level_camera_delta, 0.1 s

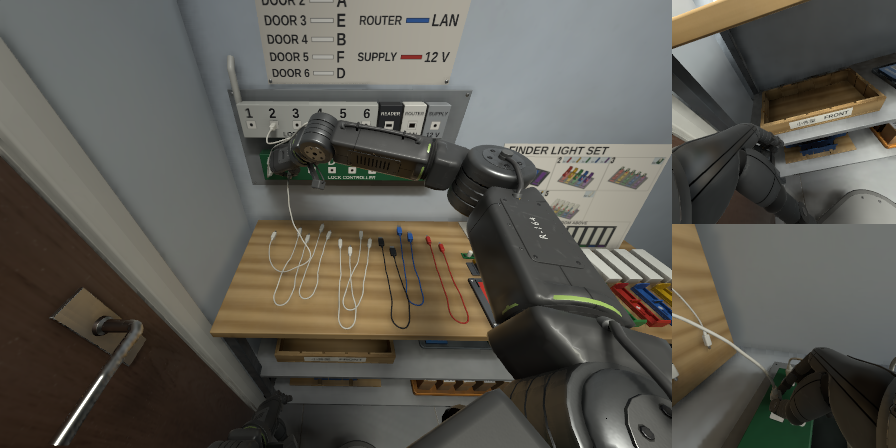R -123 288 548, 1 71 71, -100 0 1, 1, tips 13 30 104, 13 49 105, 6 38 53, -9 36 47, -18 35 43. L -103 664 102, 39 92 -8, 28 -20 -94, 81, tips 13 10 103, 18 -89 104, 3 -90 105, -11 -90 102, -24 -88 86. Base. Head -24 40. Camera 1325, 0 64 76, 100 0 0

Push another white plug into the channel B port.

R499500505512500500499t502511496i501490497m500500500r500500500l500500500 L500500500 B500500500 E500500
